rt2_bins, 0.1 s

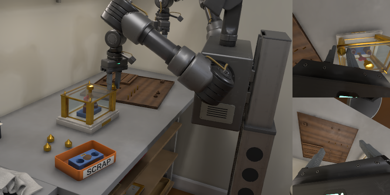R 366 -286 1082, 0 0 -100, -46 89 0, 110. L 489 14 942, 0 0 -100, 49 87 0, 33. Base. Camera 40 1338 1423, 21 -91 -35, -96 -25 8

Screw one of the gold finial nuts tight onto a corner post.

0 128 128 128 128 128 128 0 128 128 128 127 128 126 179 128 128 128
